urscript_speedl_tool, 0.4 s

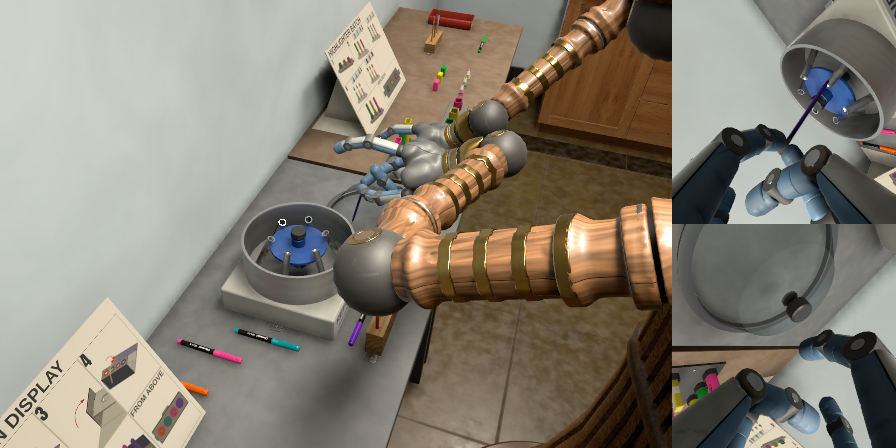R 169 874 1246, -60 70 37, -60 -71 37, 25, tips 0 29 137, 34 0 179, 0 73 184, -34 0 179. L 75 732 976, -79 51 34, 52 85 -7, 47, tips 0 -31 133, 11 0 178, 0 -97 179, -10 0 178. Base. Camera 1829, 1 65 76, 100 -2 0

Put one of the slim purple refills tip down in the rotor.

speedl(in_tool([0.000, 0.000, 0.000, 0.00, 0.00, 0.00]), a=5) # right
rq_move(215) # right
set_thumb([0.000, 0.001, -0.004]) # right
set_index([0.000, 0.000, 0.000]) # right
set_middle([0.000, 0.013, -0.001]) # right
set_ring([0.000, 0.000, 0.000]) # right
speedl(in_tool([-0.084, -0.110, 0.183, 0.27, 0.25, 0.02]), a=5) # left
rq_move(194) # left
set_thumb([0.000, 0.000, 0.000]) # left
set_index([0.000, 0.000, 0.000]) # left
set_middle([0.000, 0.000, 0.000]) # left
set_ring([0.000, 0.000, 0.000]) # left
set_base([0.000, 0.000, 0.000])
